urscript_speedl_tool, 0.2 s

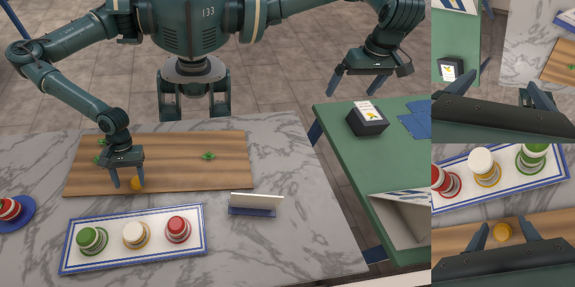R -247 663 316, 5 91 -42, -99 0 -11, 64. L 391 437 497, 0 100 0, -100 0 -6, 110. Base. Camera 1585, 2 82 58, 100 -3 0

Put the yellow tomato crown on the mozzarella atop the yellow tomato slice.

speedl(in_tool([-0.081, -0.039, 0.034, 0.03, -0.02, -0.07]), a=5) # right
rq_move(107) # right
speedl(in_tool([0.000, 0.000, 0.000, 0.00, 0.00, 0.00]), a=5) # left
rq_move(0) # left
set_base([0.000, 0.000, 0.00])
